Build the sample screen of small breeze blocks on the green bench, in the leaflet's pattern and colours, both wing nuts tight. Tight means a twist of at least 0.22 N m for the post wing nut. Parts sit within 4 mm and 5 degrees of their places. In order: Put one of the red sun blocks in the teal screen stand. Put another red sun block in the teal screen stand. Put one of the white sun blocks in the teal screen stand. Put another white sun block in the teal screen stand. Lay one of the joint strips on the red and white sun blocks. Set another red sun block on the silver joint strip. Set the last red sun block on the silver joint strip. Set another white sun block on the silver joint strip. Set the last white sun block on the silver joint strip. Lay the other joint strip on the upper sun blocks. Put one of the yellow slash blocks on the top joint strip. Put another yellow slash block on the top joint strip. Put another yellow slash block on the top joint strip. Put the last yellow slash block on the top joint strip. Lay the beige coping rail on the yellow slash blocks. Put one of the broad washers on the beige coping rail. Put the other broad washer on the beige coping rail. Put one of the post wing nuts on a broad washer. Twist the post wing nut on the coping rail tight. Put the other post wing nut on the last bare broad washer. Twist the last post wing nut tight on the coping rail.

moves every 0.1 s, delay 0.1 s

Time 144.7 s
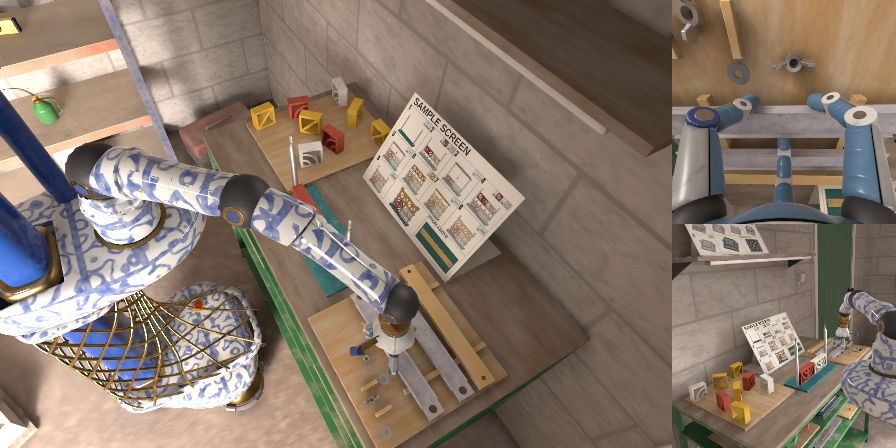C554 R533737338506600503502496600058t500461647i535518647m473516648e461644369

Rt500507498i491502498m515490494
Rt500508498i489503498
Rt500509498i487504497m515489494
hold
hold
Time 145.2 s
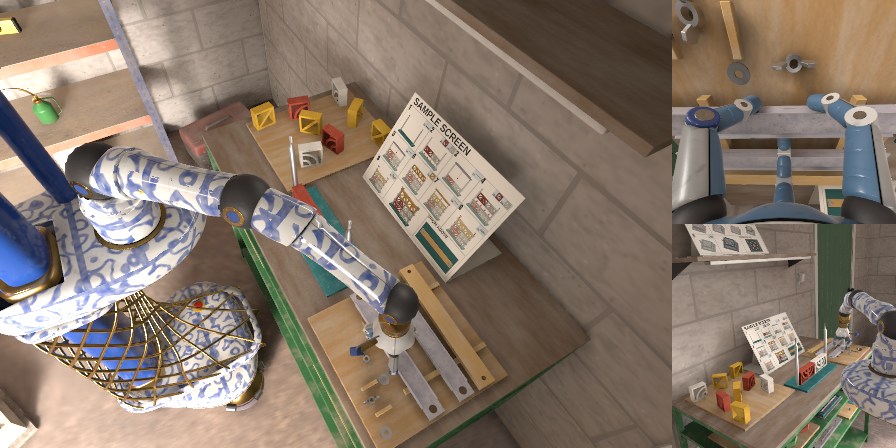C554 R533737338506600503502496600056t500462646i534519647m473516648e461644369

R500489500
R500476500
R500462500
R499450499e496472506
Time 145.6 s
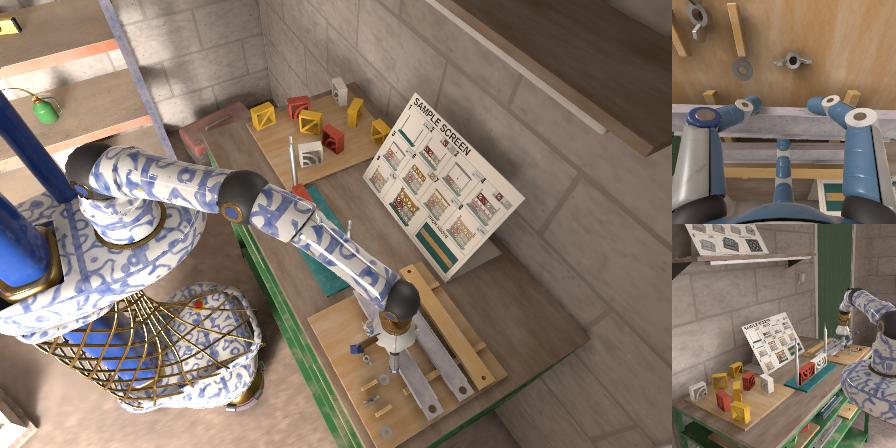C554 R533732338506600503502496600056t500463646i532520646m471516648e461640370

R498442499
R499438499
R499436499
R497435500
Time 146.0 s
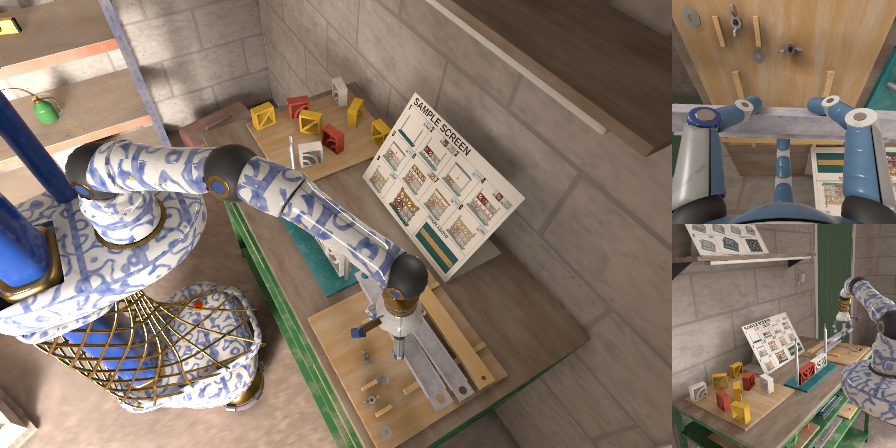C554 R533708338507600503502497600056t500463646i531520646m471516648e458627372

R494437505
R491441513
R483453529
R476468543500500500500
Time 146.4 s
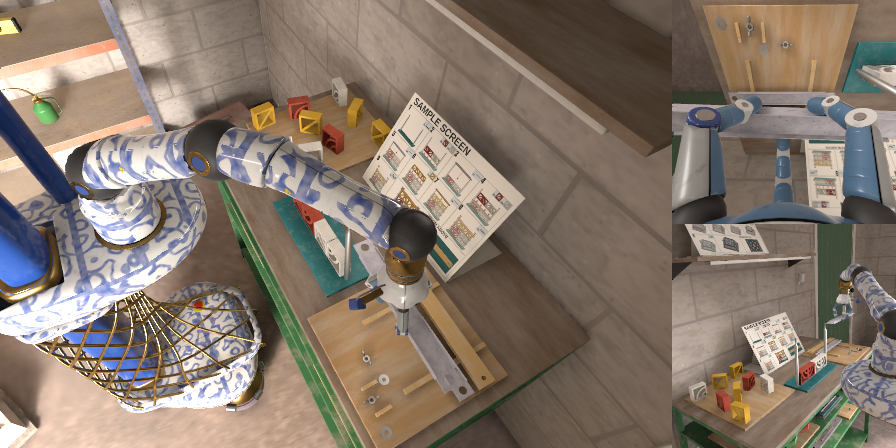C554 R530681340507600503502497600056t500463646i531520646m471516648e453615374

R472483552
R470494556e470460538
R471499557
R471500557
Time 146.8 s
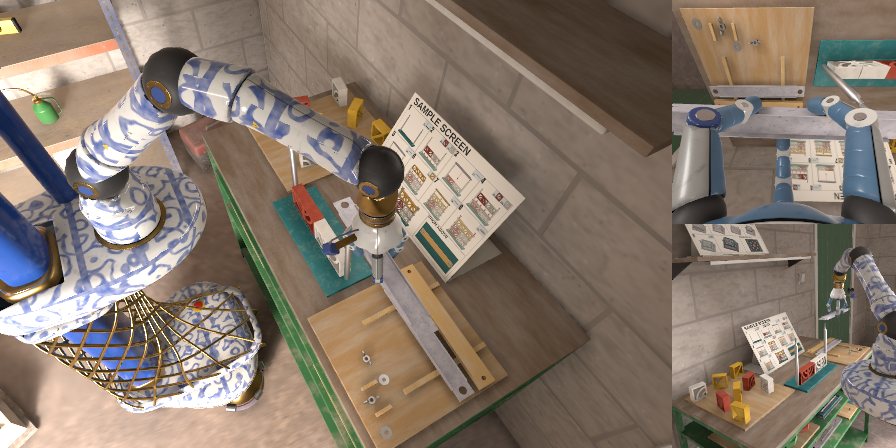C554 R519673362508600503502497600056t500463646i531520646m471516648e440594389

R470501556
R471501556
R471500557
R471500556
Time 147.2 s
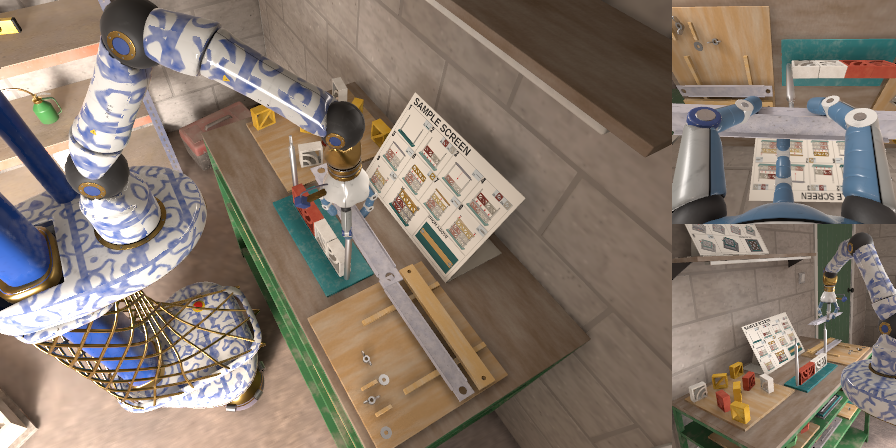C554 R505673386507600503502497600056t500463646i531520646m471516648e426583400

R473500551
R477501545
R482503536
R487505526
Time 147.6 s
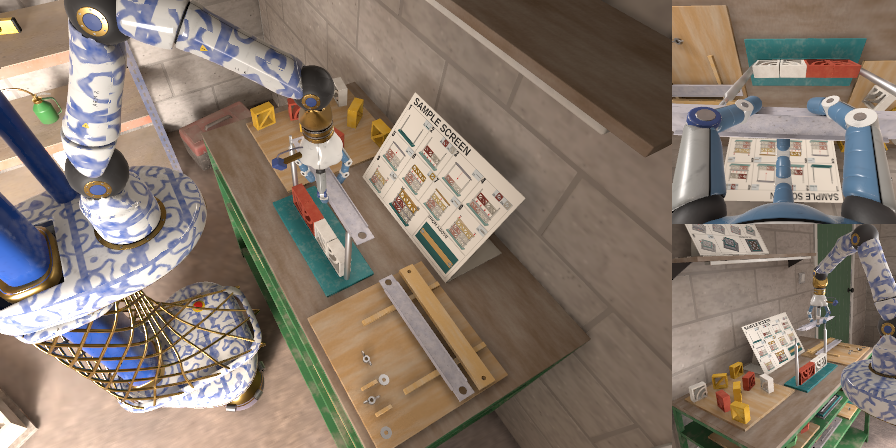C554 R493674409507600503502497600056t500463646i531520646m471516648e415578406

R491506518
R493506513
R496503507
hold
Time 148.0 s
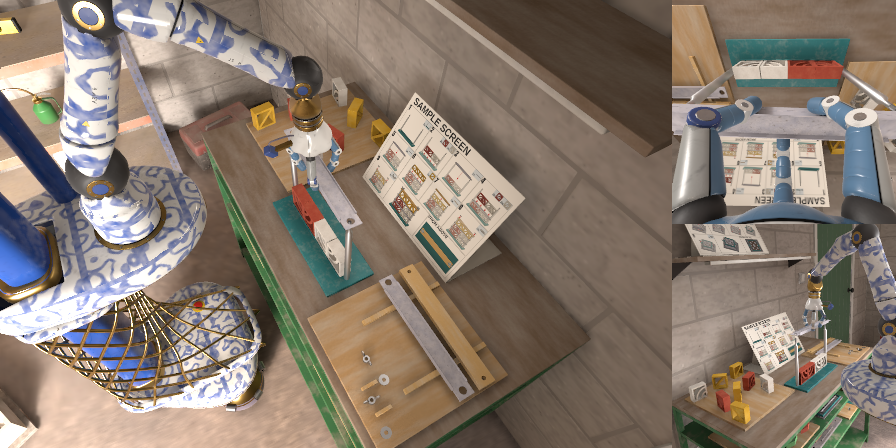C554 R488677418506600503502497600056t500463646i531520646m471516648e413577408

R500500500
hold
hold
hold
R499503499500498498500
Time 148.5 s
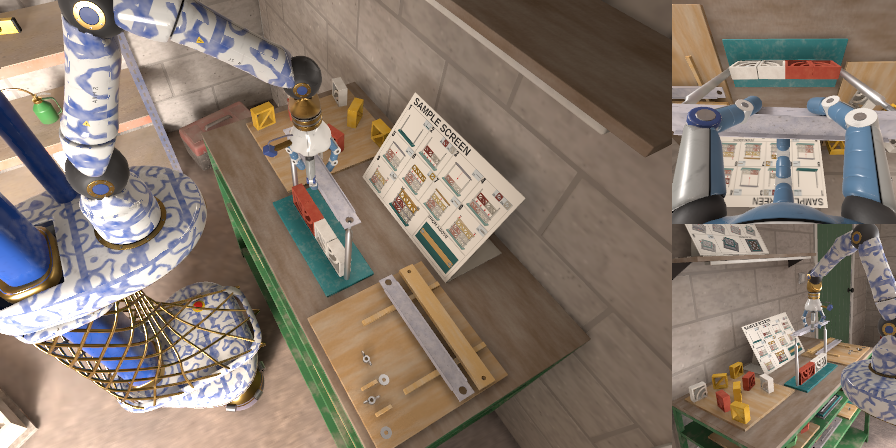C554 R488677419506600503502497600056t500463646i531520646m471516648e413577408

R499507499501497496500
R499509499501498497500
R500510500
R500513501
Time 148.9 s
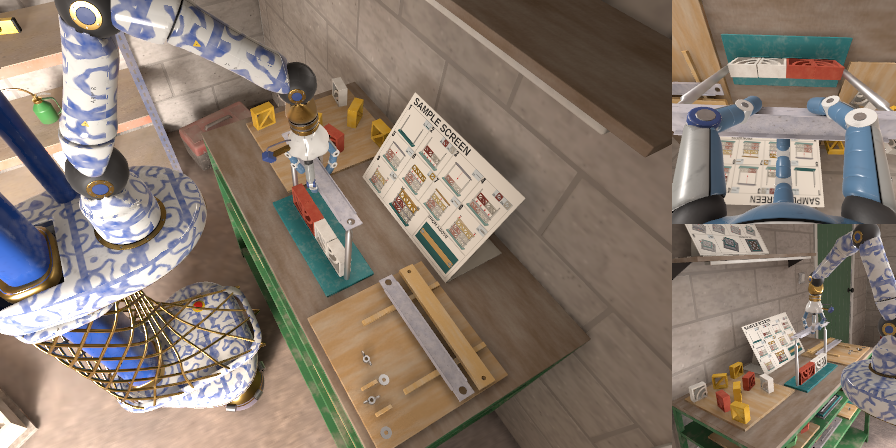C554 R488680418510599504499496600056t500463646i531520646m471516648e412577407

R500515500
R499515500
R499512500
R500509500
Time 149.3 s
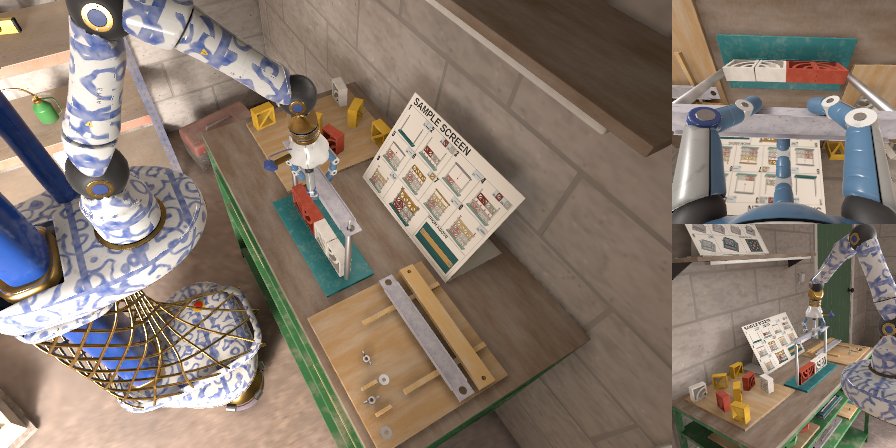C554 R488686419510599504499496600056t500463646i531520646m471516648e415578408

R500508500
R500507500
R500506499
Rt500498501i502497502m508497497
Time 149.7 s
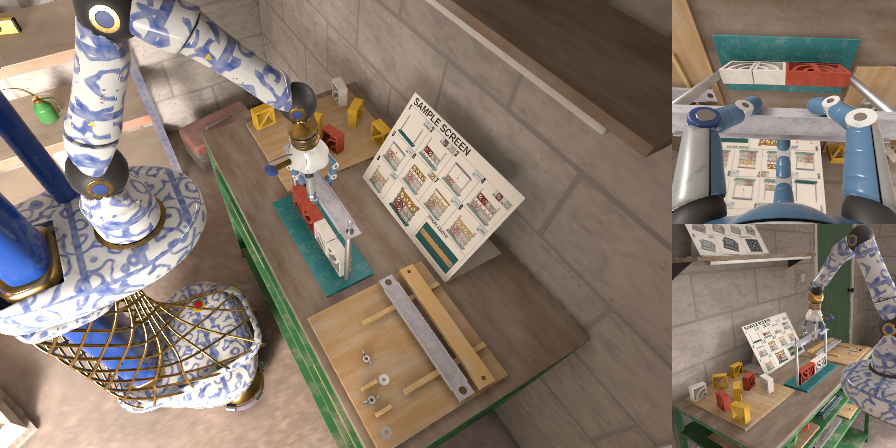C554 R488690419510599504499496600055t500464646i531521646m471516648e417579409

R501501500t500496501i504495502m510496496
Rt500496501i504493502m512495496
Rm514493495
Rt500502499i498501499m515491494
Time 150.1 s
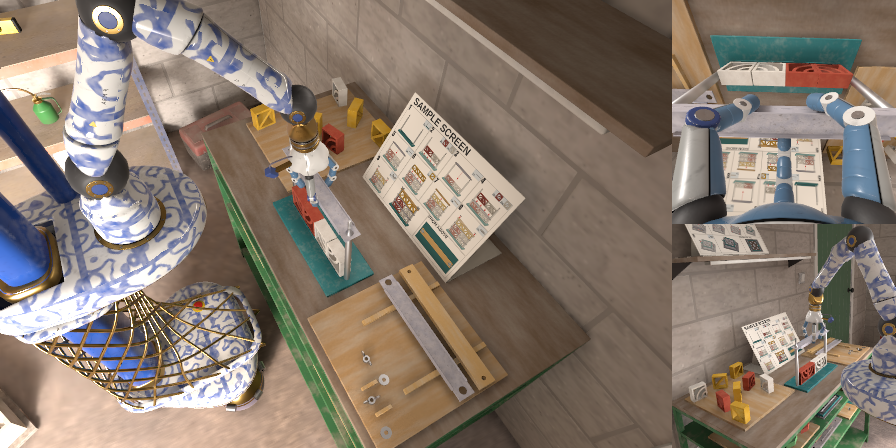C554 R488691419510599504499496600058t500460647i535516648m472517647e418579409

Rt500505499i497504499m516490494
hold
hold
Ri498502499m503497499
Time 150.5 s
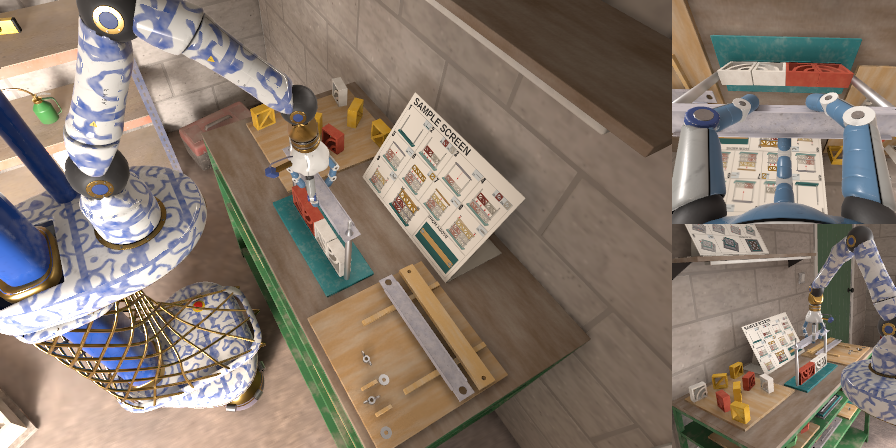C554 R488691419510599504500496600057t500460647i534517647m473516647e418579409

R500500501t500506499i497504499m505496499
R500503501t500508498i496505498m507494498
R500506501t500510497m511491496
R501509500t500510497i496504499m514489494
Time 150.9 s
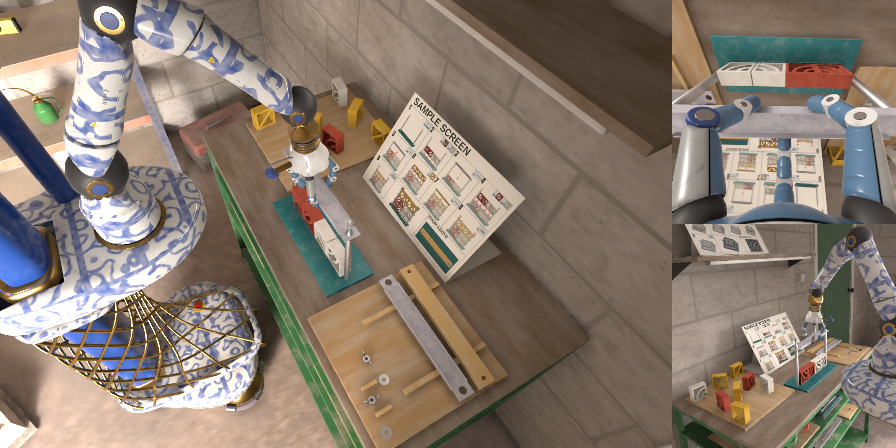C554 R488692419510599504499496600057t500462647i533520646m472517648e418580409

R501512500i496502500m514488494
R501514501
R500514501
R500513501
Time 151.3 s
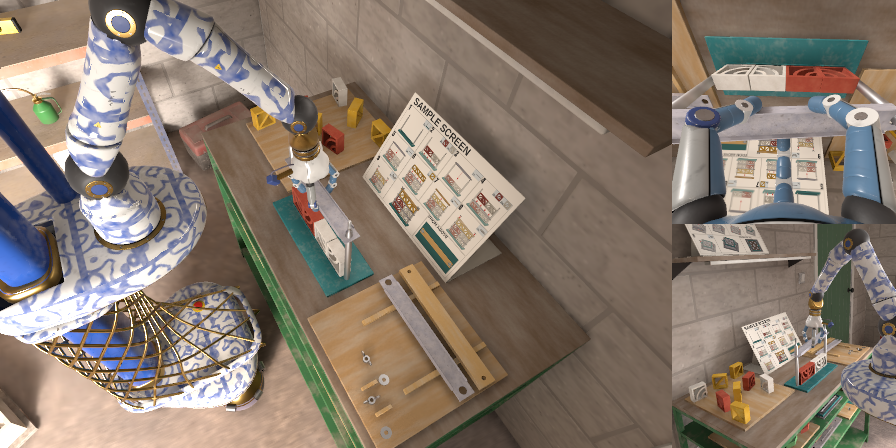C554 R488698419510599504499496600056t500463646i533520646m472516648e421581410

R500514501
R500514501
R500513501e508506506
R500512501
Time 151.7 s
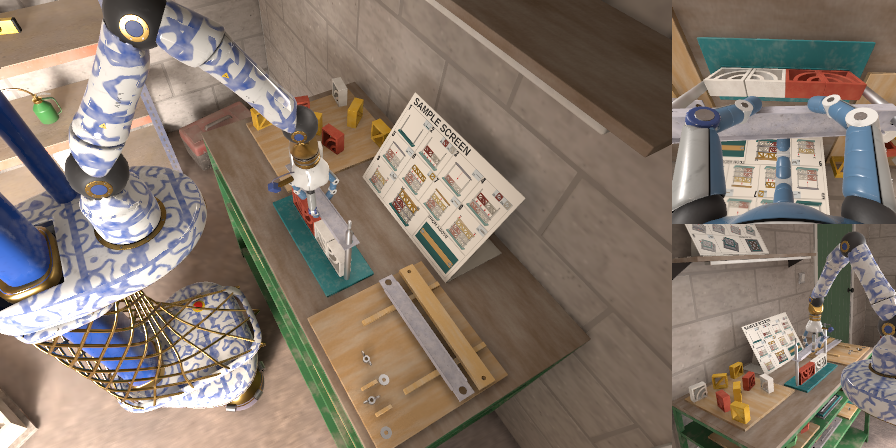C554 R488704419510599504499496600056t500463646i533520646m471516648e425584411

R500510501
R501507501
hold
hold
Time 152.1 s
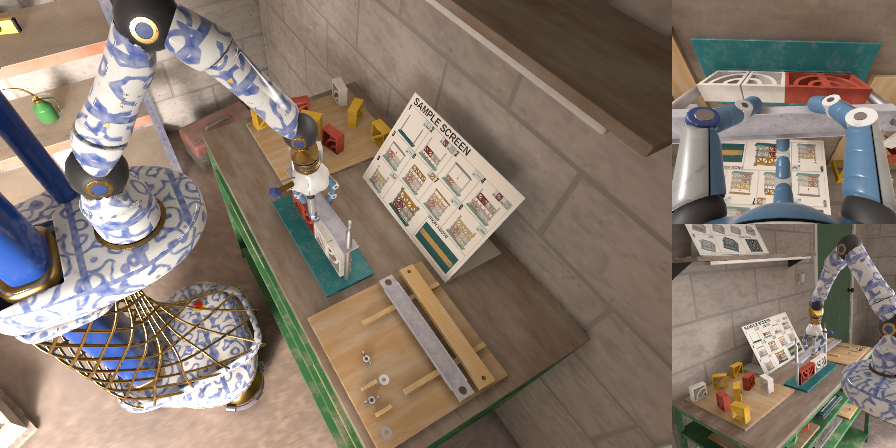C554 R488708419510599504499496600056t500463646i533520646m471515647e427585413

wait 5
Rt500500501i500499500m502500499
Rt500501500i499500500m501500500
Rt500499500i501501500m499500500
R501500500t500499499i501502500m499500500
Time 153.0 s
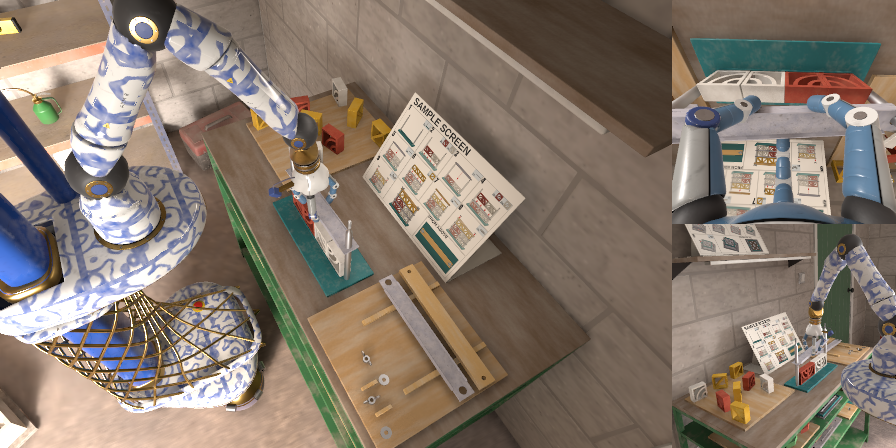C554 R488708419510599504499496600058t500462647i533519646m470516647e427585413

Rt500499499i502503500m498501500
Rt500498500i503503500m498501500
Rt500491500i509505500m491506499
Rt500488500i509505500m489508499
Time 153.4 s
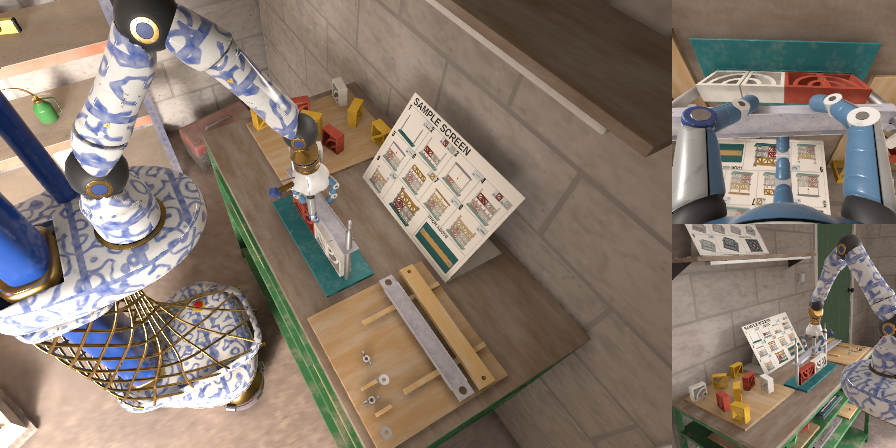C554 R488708419510599504499496600062t500460646i535521646m468516648e427586413

Ri506503500
Rt500499500i501500500m496504499
Rt500503501
hold
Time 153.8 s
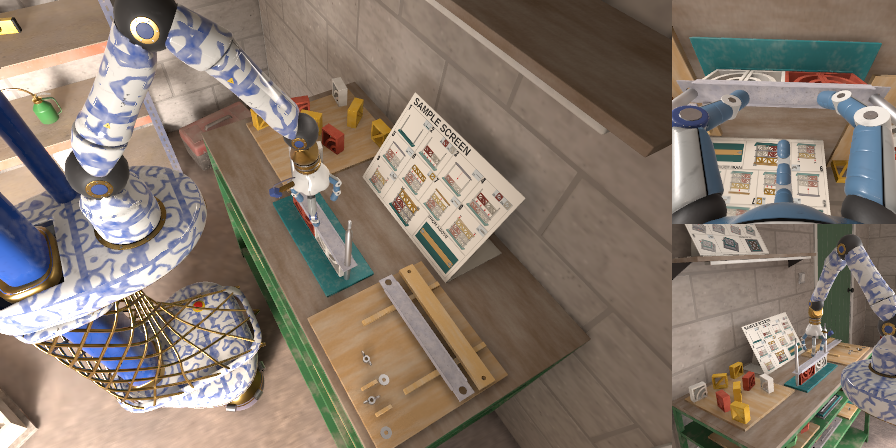C554 R488708419510599504499496600083t500449646i543525646m458524647e428586413

hold
hold
R500489501t500503500i498498500m502498500
R500478503t500505500i496497500m504497500
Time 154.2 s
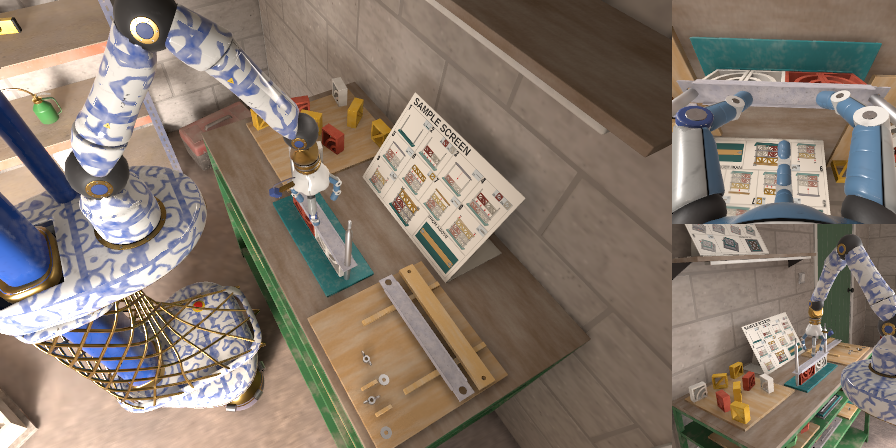C554 R488707419510599504499496600080t500452647i542524646m458524646e427586413

R501471512500499500500i496498500
R503466522500498501500t500505500i496498500m504498500
R504460532500497502500t500503499i496498500m504498500
R504456539501496502500t500511497i487492497m513493497
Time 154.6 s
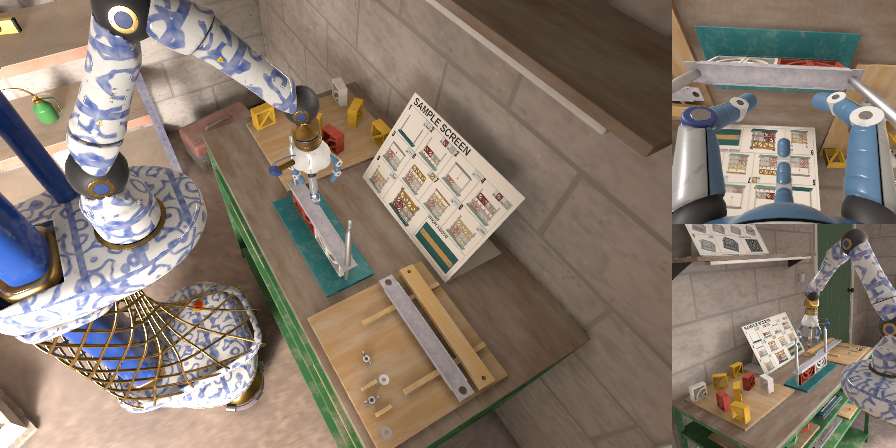C554 R489693426509599504497496600070t500458647i538522646m463521646e421582413

R504457544501495502500t500502500i498499500m502499500
R505465549501495502500t500498501m498501501
R506487554501495502500
R506509558502495502500
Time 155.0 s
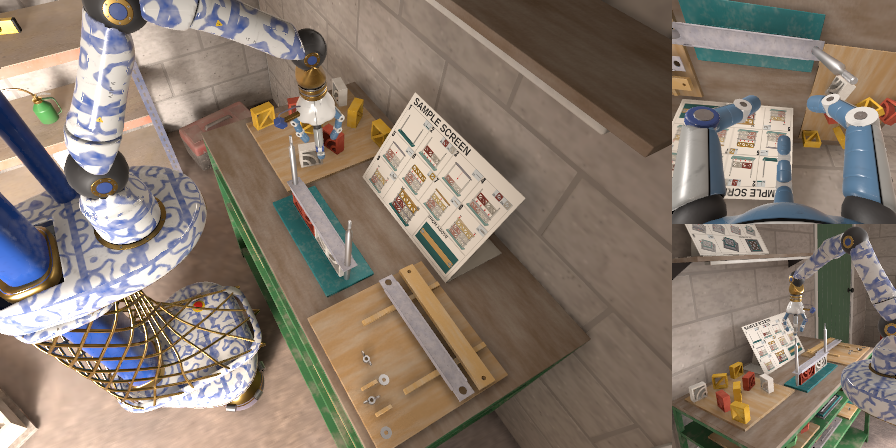C554 R491677446506600506490495599063t500461647i534519646m466520646e417580416

R506524557502495502500
R506532554501495502500
R505536554501496502500
R505536554502496501500
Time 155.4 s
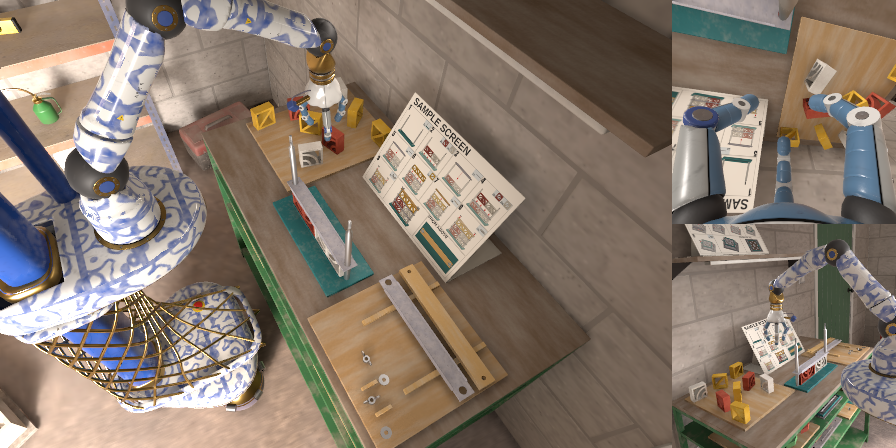C554 R493687471502600507483494598065t500459647i535520646m465520647e426590428

R505536553502495501500
R505536553502495501500
R505534550502496501500
R504532544502497500500
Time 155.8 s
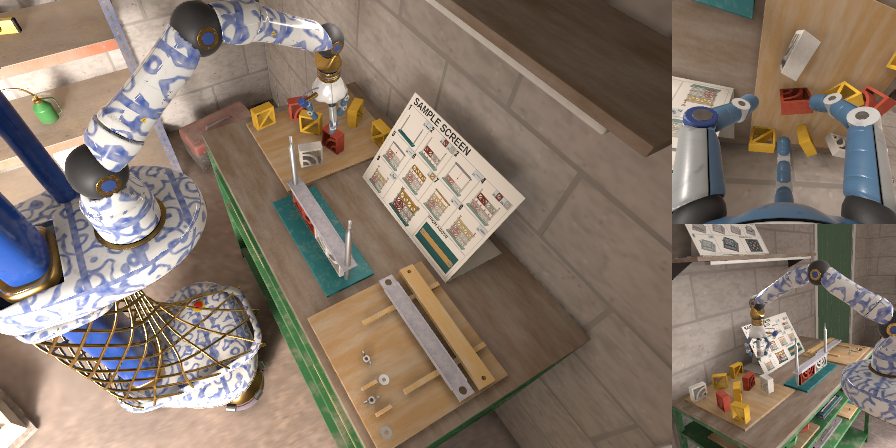C554 R495703495498600508476492597066t500459647i535520646m465520647e435607442

R503532531502498500500
R502531516
R502525506
R501518502
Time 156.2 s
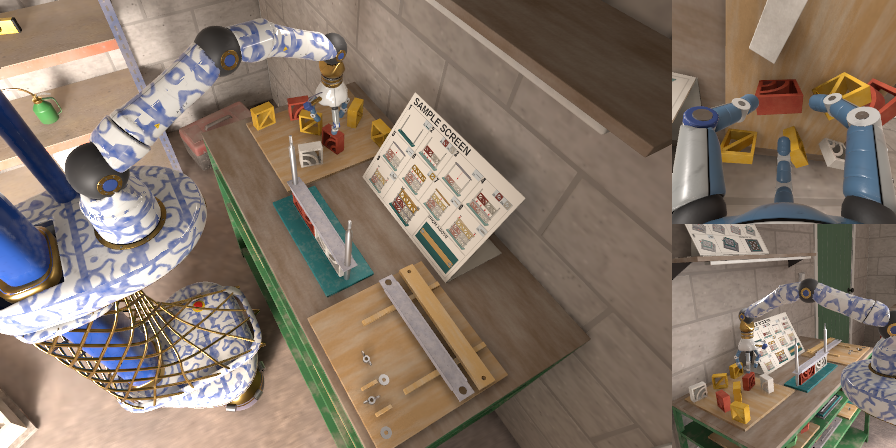C554 R495716506497600509474490596066t500459647i535520646m465520647e439624450

R500509500
hold
R500500500
hold
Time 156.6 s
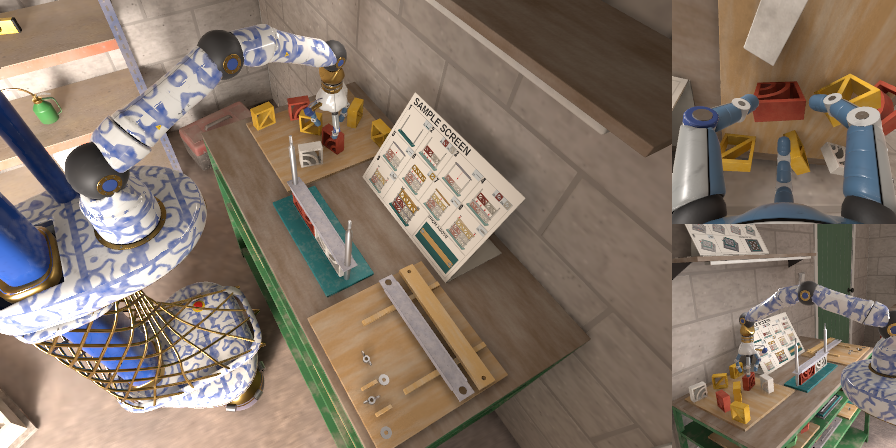C554 R496719506498599510474490596066t500459647i535520646m465520647e440626451

hold
hold
R500506497e498502503
R500513495e499503502
R500514496
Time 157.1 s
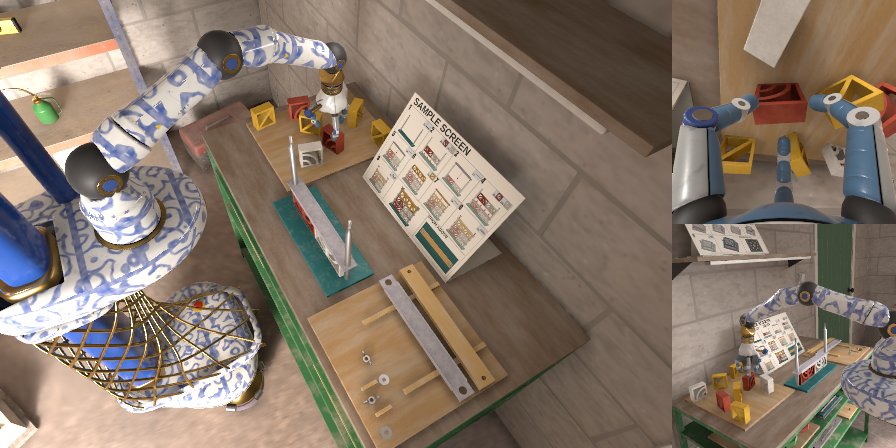C554 R496721506498599510474490596066t500459647i535520646m465520647e440626451

R500511498
R500506500
hold
hold
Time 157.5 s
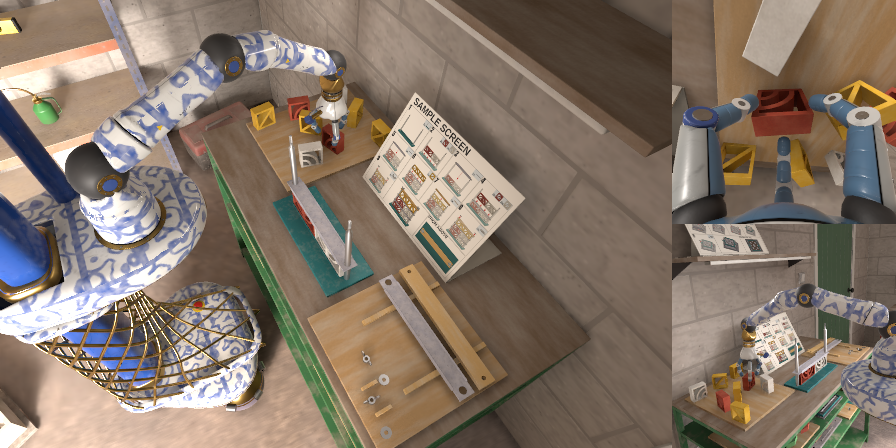C554 R496725505498599510474490596066t500459647i535520646m465520647e441628452

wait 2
Rt500509500i493496500m510494501
hold
Rm511494500
Rm510495499
Rm507496499
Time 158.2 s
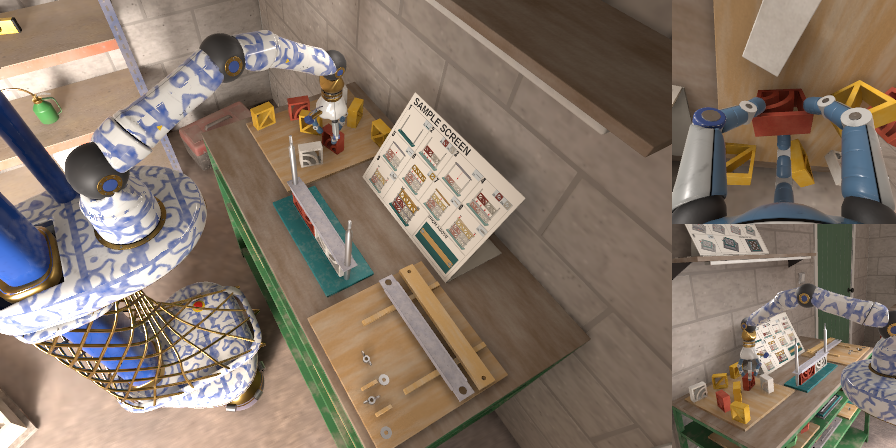C554 R496725505498599510474490596048t500468647i529517646m474515648e441628452

Ri498499500m511494497
Rt500501499i497499500m513492496
Rt500502499i495500500m514491495
Rt500503499i493501500m515491494
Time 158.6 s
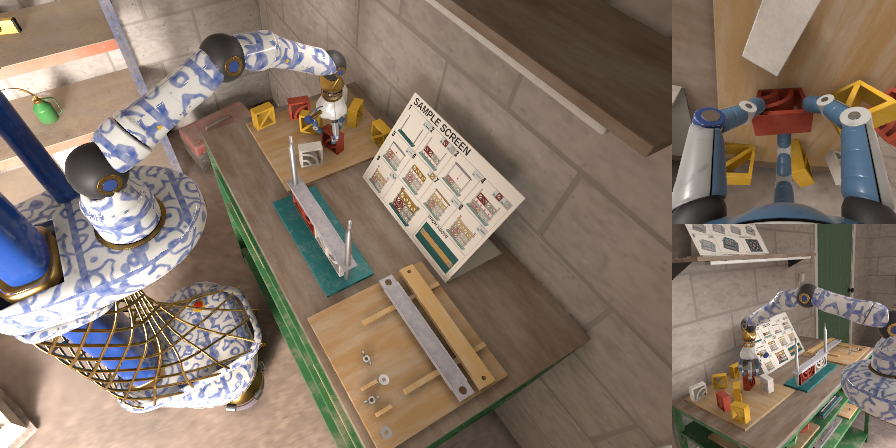C554 R496725505498599510474490596046t500467647i530515647m477513648e441628452

Rt500504499i491502499m516491493
Rt500505499i489503499
hold
R500498500
R500489500
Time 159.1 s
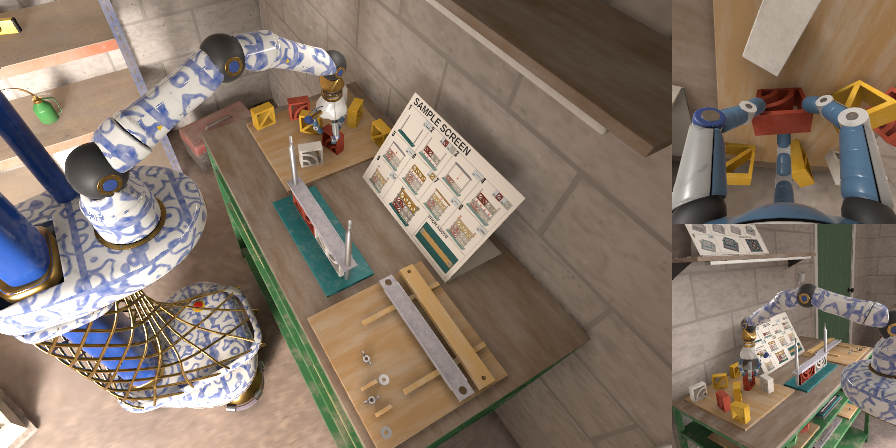C554 R496725505497599510474490596045t500467647i529515648m477513648e441628452

R500476500
R500460500
R498450498
R488451489500501500500
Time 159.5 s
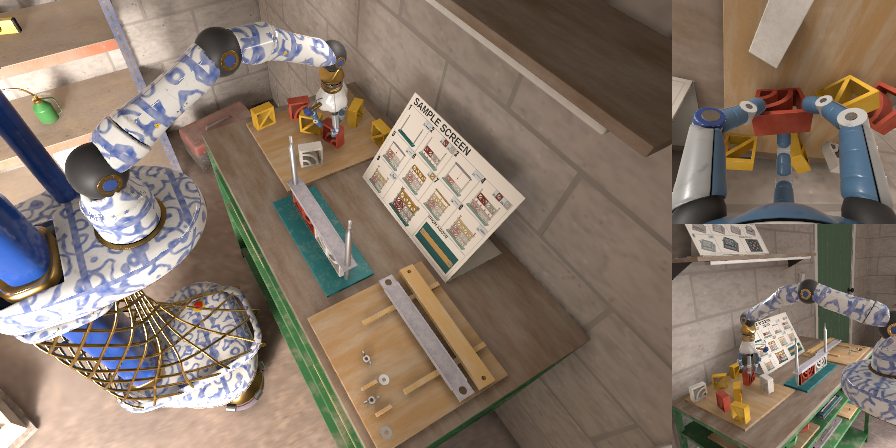C554 R496715505498599510474490596045t500468647i529516648m477513648e439623450

R475461478500502500500
R463476467499504500500
R455491459499505501500
R451497456499504501500
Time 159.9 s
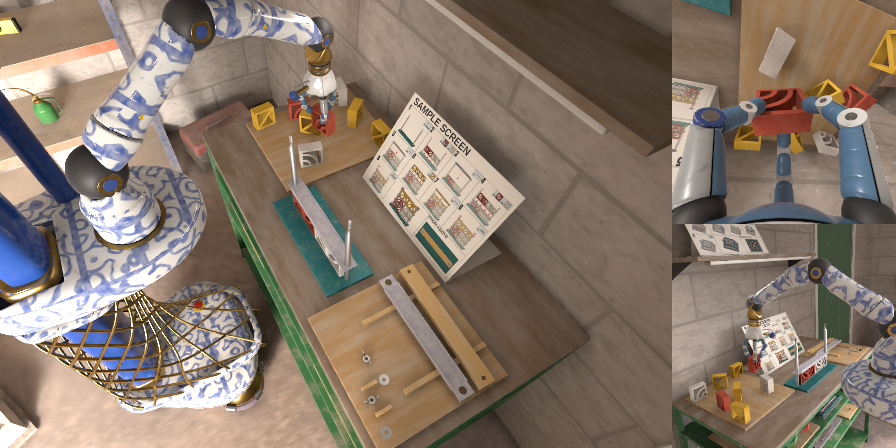C554 R486699496499599510477490597045t500468647i528516648m477513648e430602443

R450498455499504501500
R450498456499505501500e467468475
R452498456499505501500e468473474
R457498451499505501500e471476470
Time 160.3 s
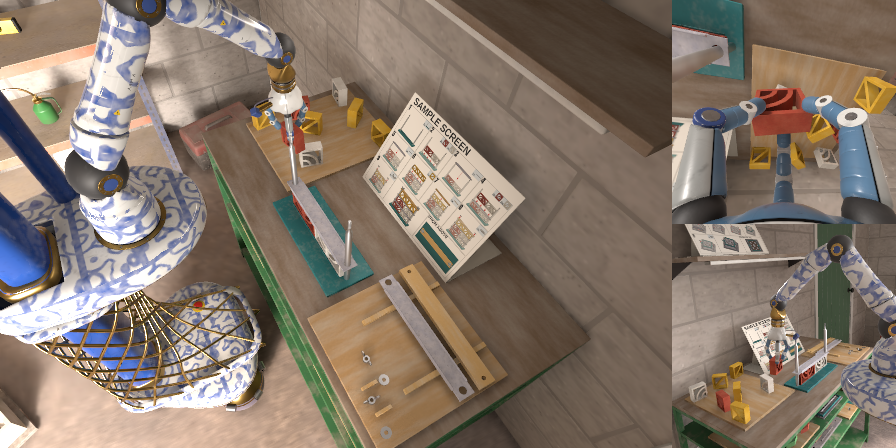C554 R464698477500599511484489598045t500468647i528516648m477513648e415585430

R465498446499505501500e474480468
R481497441499505501500
R499497439499505501500
R521497446499505501500
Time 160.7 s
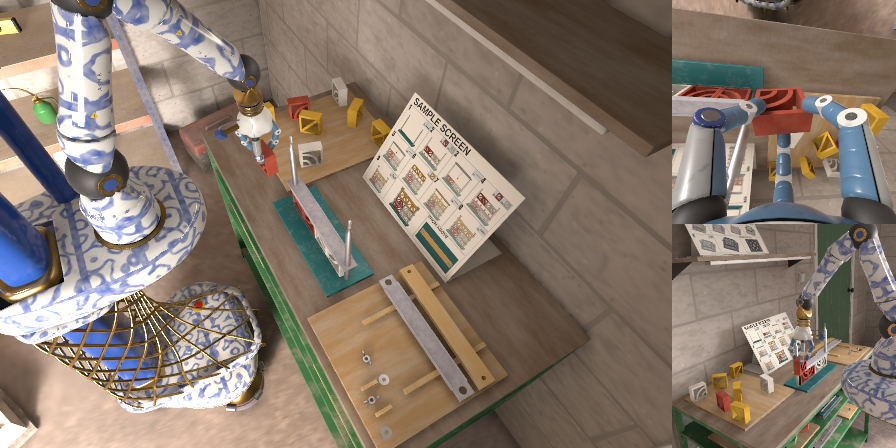C554 R450697453501599511492489599045t500468647i528516648m477513648e404576416

R538497457499505501500
R544500473499504501500
R541503488499503500500
R533509502
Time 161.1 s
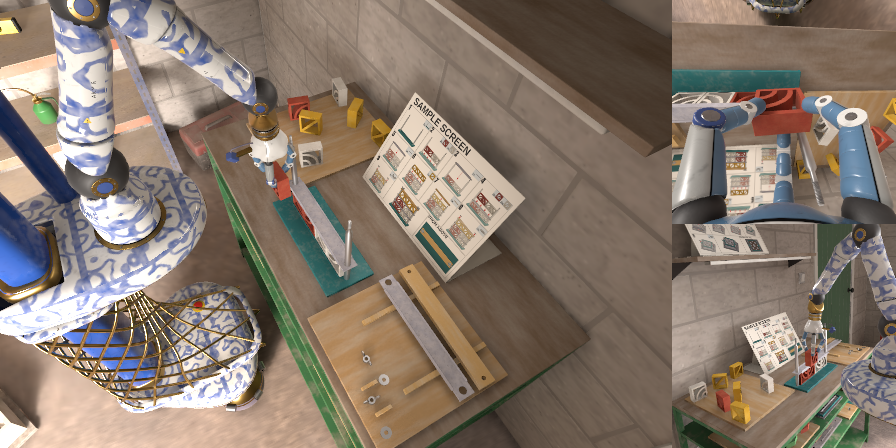C554 R464697435500599511499489599045t500468647i528516648m477513648e409576411

R525513512
R519511514
R513508511
R506504506
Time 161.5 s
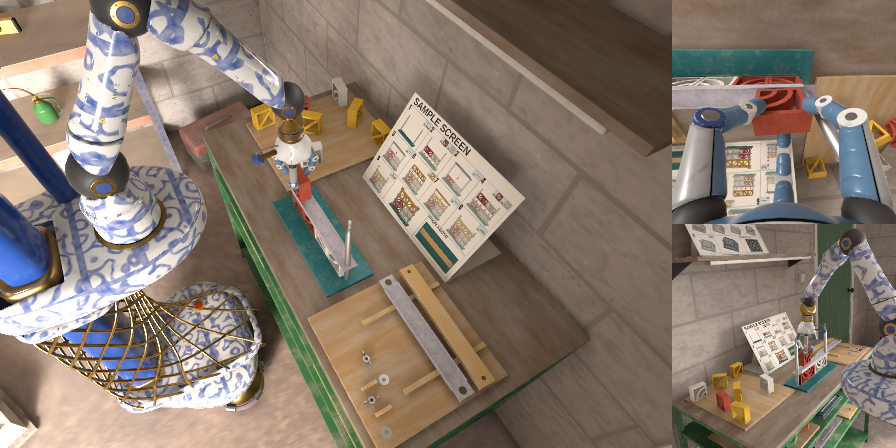C554 R476701438500600510501490600045t500468647i528516648m477513648e420582417

hold
hold
hold
hold
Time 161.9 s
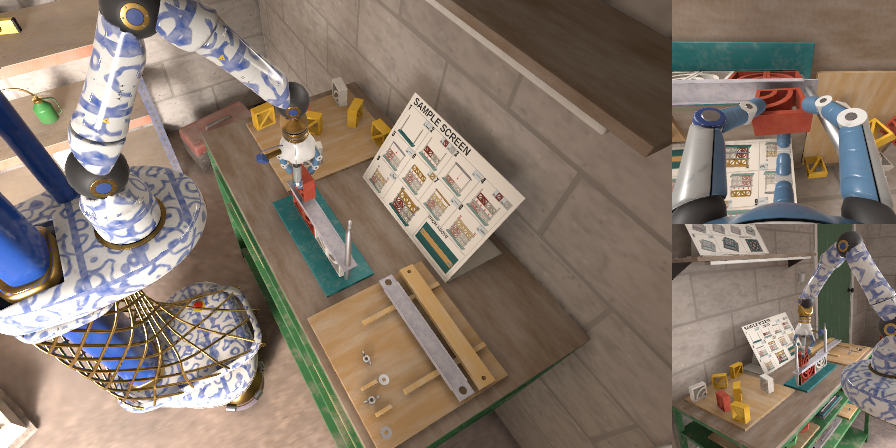C554 R477702440500599510501490599045t500468647i528516648m477513648e421583418

R497503503501501501500
R495506506
R496507505501501501500
R497506503
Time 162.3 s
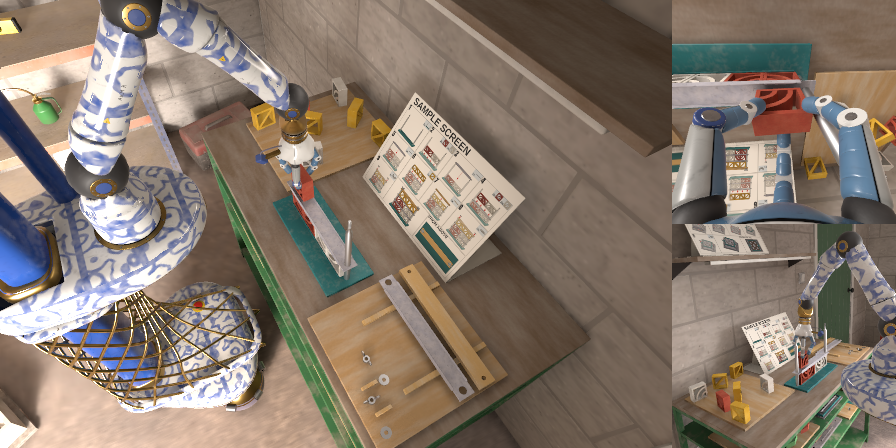C554 R476704441500599511502489599045t500468647i528516648m477513648e422584418

R499506501
R500505500
hold
hold
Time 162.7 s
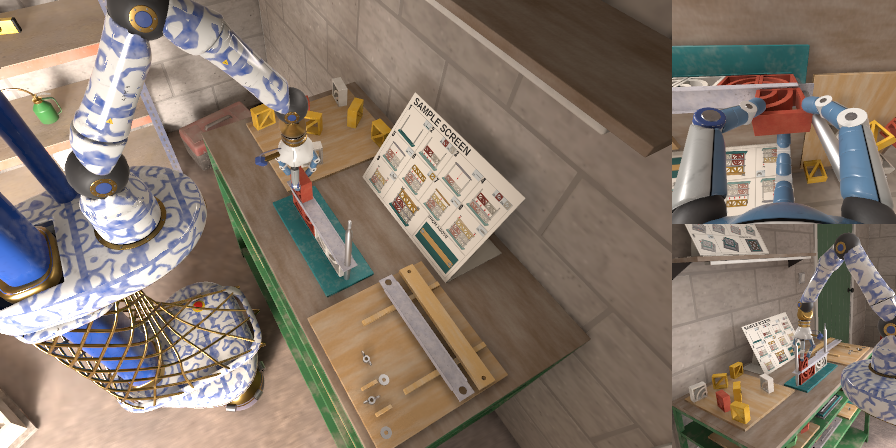C554 R475707442499599511502489599045t500468647i528516648m477513648e423585419

hold
R500500500
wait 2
Rt500501500i500500499m503499499
Rt500501500m501500500
Rt500499500i500501500m501500500
Rt500499500i501501501m500500499
Rt500498500m499500500
Rt500497500i502502500m499501500
Rt500494499i504503499m495503499
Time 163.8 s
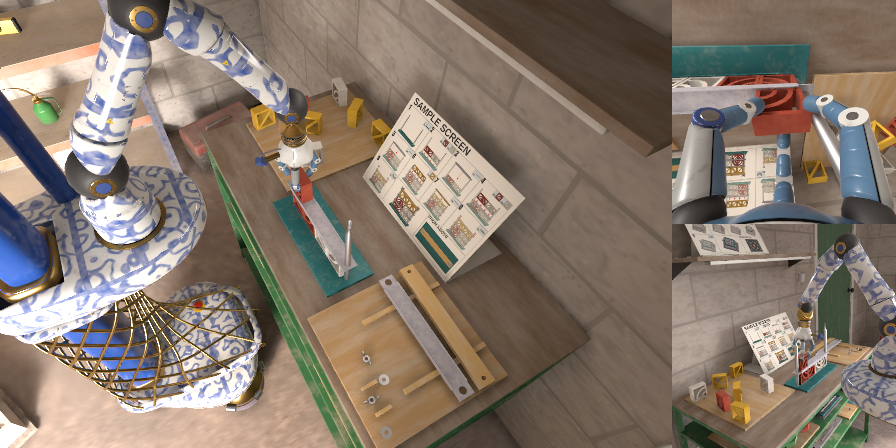C554 R475707442499599512502489599049t500466647i530516648m475514648e423585419

Rt500488500i507505499m488507499
Rt500491500i505504499m490506499
Rt500497500
R500499500t500503500i500501499m498501499
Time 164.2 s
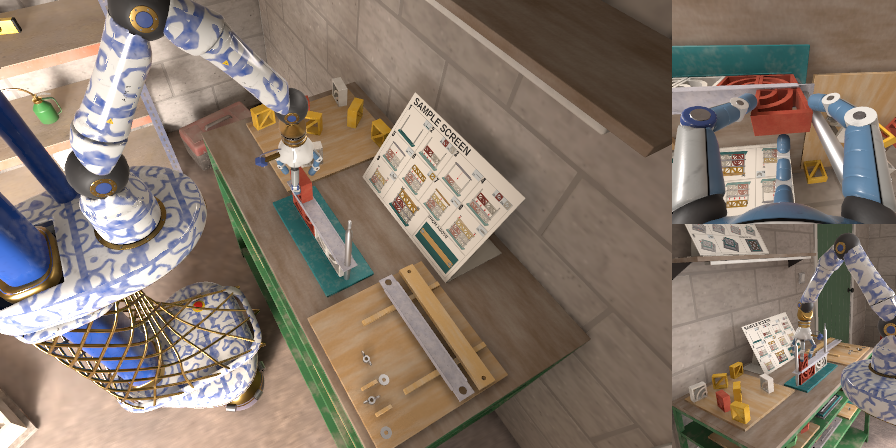C554 R475707442499599512502489599067t500456647i536520647m466519647e423585419

R500492500
R498484498
R491482493
R483485488
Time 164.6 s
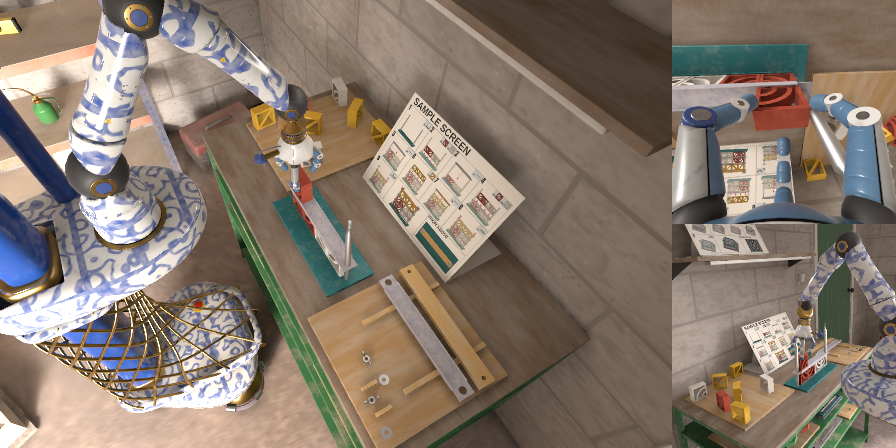C554 R475703442499599512502488599067t500458647i536521646m464520647e421583418

R474488481
R467492476
R468494477
R474495480500500501500
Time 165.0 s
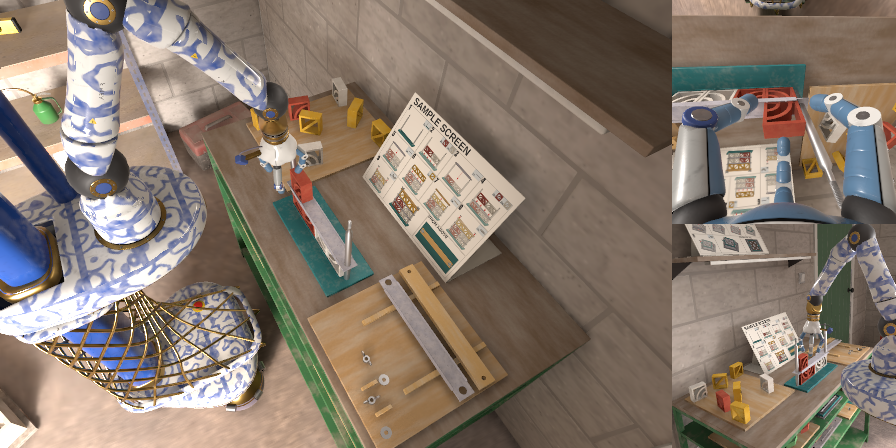C554 R464698434500599512502488599067t500459647i536521646m464520647e411577411

R482497486
R489498491
R495499496
hold
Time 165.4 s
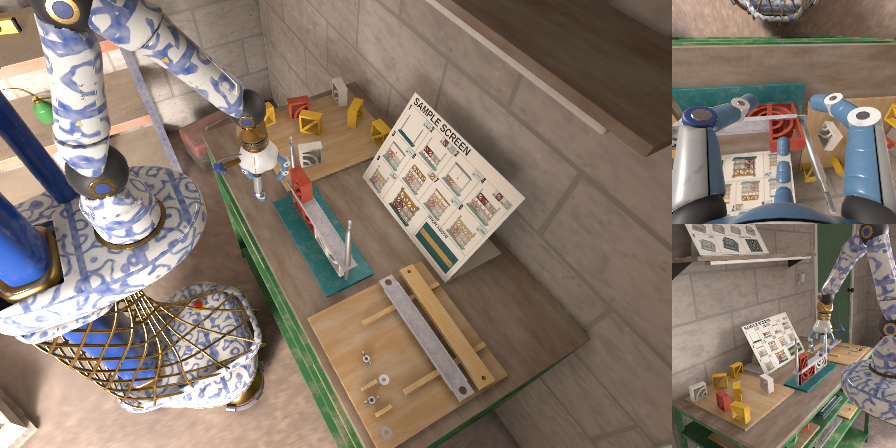C554 R456697427499599512502488599067t500459647i536521646m464520647e404574406

hold
R500500500
hold
B500506500
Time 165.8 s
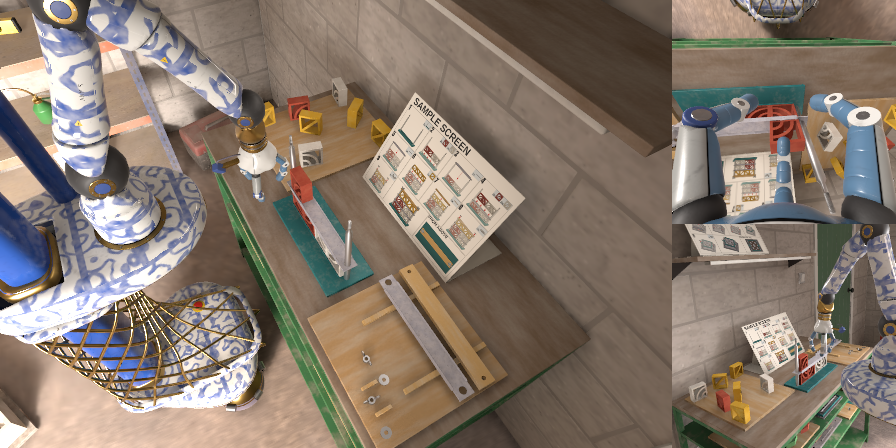C554 R455697427499599512502488599067t500459647i536521646m464520647e403574406

B499516500
B499526500
B499534500
B499540500
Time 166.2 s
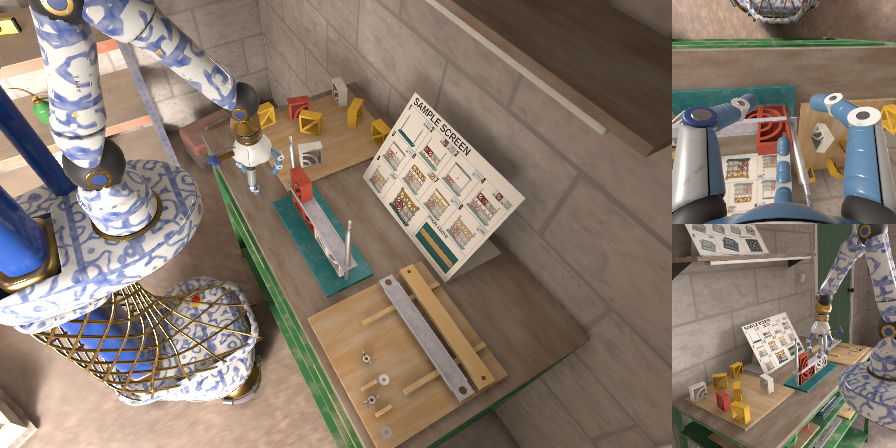C554 R451697434499599512502488599067t500459647i536521646m464520647e400574412

B498542500
B498540500
B499534500
B500526500
